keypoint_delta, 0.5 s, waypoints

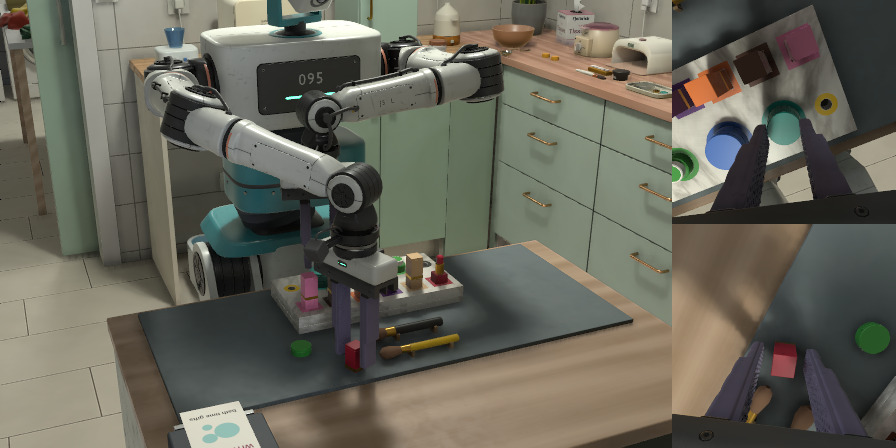R 22 662 1118, 0 100 0, -67 0 74, 43. L -32 615 1347, 0 100 0, -99 0 -11, 33. Base. Camera 698, 0 38 93, 100 1 0

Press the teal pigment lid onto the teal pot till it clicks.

R500500500 L500508500484500498515500502 B500500500
